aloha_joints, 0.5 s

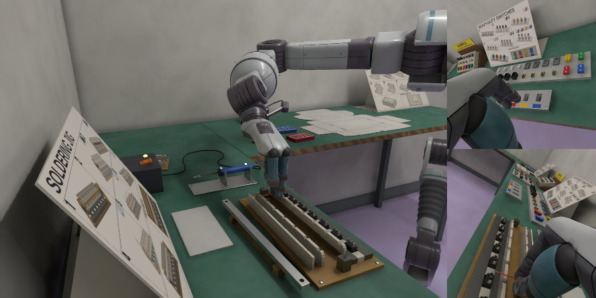R joints 103 90 -80 109 114 -39 -37, 642 -458 859, 11 14 -98, 74 65 17, 0, tips 21 49 154, 25 67 156, 9 54 88. L joints 122 30 -75 113 58 -97 77, 718 -23 1033, 0 0 -100, -100 0 0, 119, tips 22 14 152, 30 -130 154, 6 -130 154. Torso joints 341. Camera 1232 -228 1174, -80 -50 -32, -52 85 -3
[2.135, 0.522, -1.306, 1.975, 1.013, -1.699, 1.339, 1.00, 0.022, 0.014, 0.152, 0.030, -0.130, 0.154, 0.006, -0.130, 0.154, 1.795, 1.569, -1.403, 1.902, 1.998, -0.679, -0.645, 0.00, 0.021, 0.049, 0.154, 0.025, 0.067, 0.156, 0.009, 0.054, 0.088, 0.341]

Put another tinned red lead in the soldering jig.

[2.135, 0.522, -1.306, 1.975, 1.013, -1.699, 1.339, 1.00, 0.022, 0.014, 0.152, 0.030, -0.130, 0.154, 0.006, -0.130, 0.154, 1.780, 1.562, -1.409, 1.890, 2.026, -0.674, -0.697, 0.00, 0.022, 0.052, 0.153, 0.026, 0.063, 0.155, 0.009, 0.054, 0.088, 0.341]
